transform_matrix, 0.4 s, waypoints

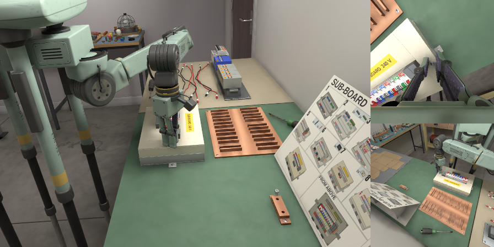R 471 -139 82, 0 0 -100, -56 -83 0, 16. Base. Camera 521 -891 527, -1 88 -47, 100 -2 -6
matrix: 0.828 -0.560 -0.004 0.471 -0.560 -0.828 0.002 -0.139 -0.005 0.000 -1.000 0.082; gripper: 0.016
base: 0.000 0.000 0.000

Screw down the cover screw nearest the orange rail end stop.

matrix: 0.938 0.348 -0.005 0.471 0.348 -0.938 0.003 -0.133 -0.003 -0.005 -1.000 0.082
base: -0.001 0.000 0.000
